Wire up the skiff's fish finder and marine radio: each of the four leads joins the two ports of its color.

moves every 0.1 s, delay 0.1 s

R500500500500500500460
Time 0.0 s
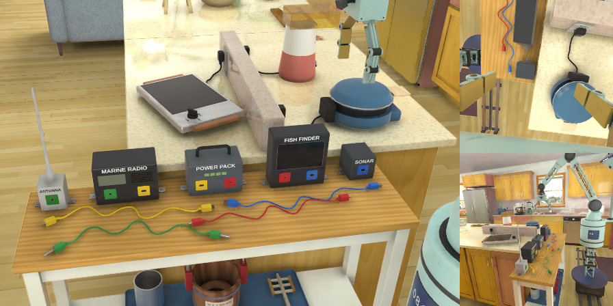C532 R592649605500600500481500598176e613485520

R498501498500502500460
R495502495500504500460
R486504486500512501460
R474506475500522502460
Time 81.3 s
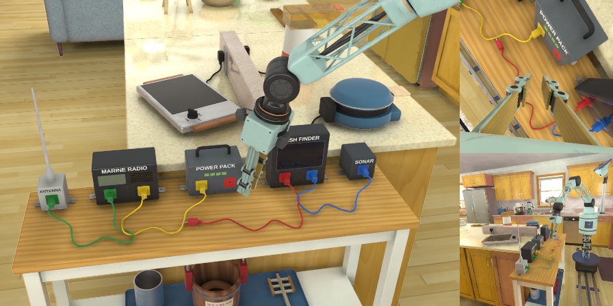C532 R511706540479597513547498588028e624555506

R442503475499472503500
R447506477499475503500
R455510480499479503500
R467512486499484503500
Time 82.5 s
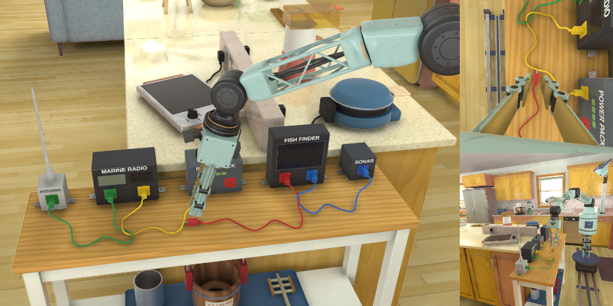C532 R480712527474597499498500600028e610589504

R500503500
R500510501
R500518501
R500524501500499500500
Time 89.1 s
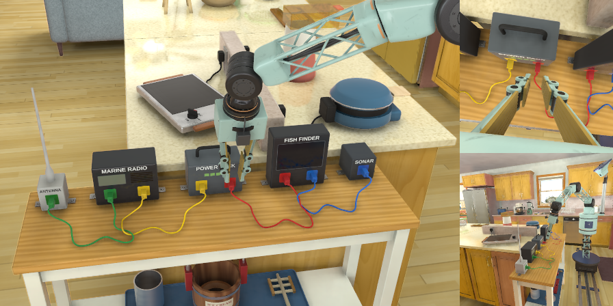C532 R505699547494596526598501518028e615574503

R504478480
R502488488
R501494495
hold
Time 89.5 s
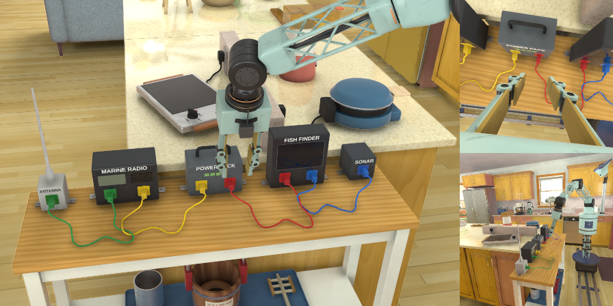C532 R506691539495596527598500518060e618564497

R500500500
hold
hold
hold
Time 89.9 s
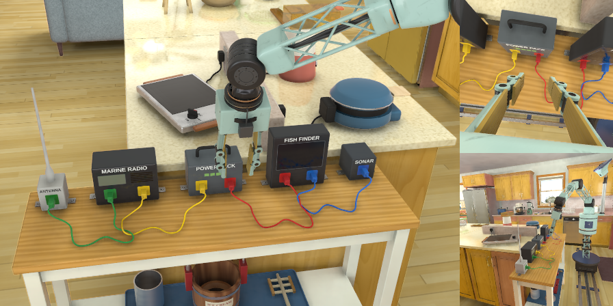C532 R506691539496596526598500517060e618565497

hold
hold
hold
hold
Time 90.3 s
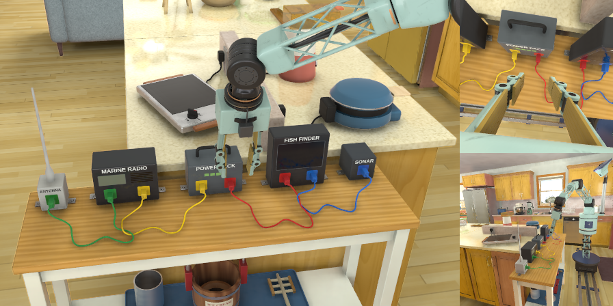C532 R506691539496596526598500517060e618565497

hold
hold
hold
hold
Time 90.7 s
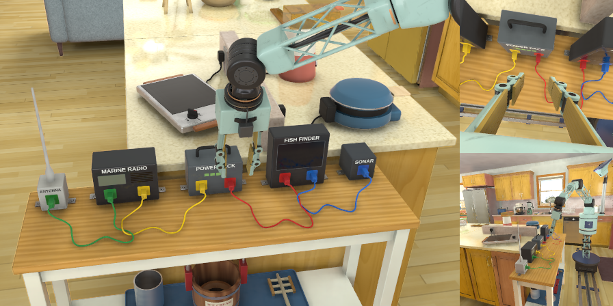C532 R506691539496596526598500517060e618565497

done
